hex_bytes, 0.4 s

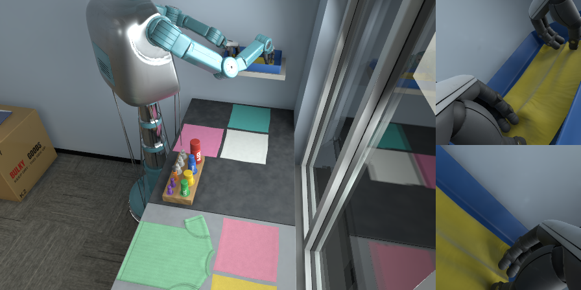R 300 809 1560, 19 97 13, 42 -20 88, 19, tips 15 30 125, 21 63 125, 4 64 126. L 113 810 1593, 21 97 8, -65 20 -73, 18, tips 15 -31 124, 21 -63 125, 4 -63 125. Base. Camera 1193, 1 68 73, 100 -2 0

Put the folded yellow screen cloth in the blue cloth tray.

7FC7FB826800800800CFD800800800800800800800800800800800800800800800CE6800800800800800800800800800800800800
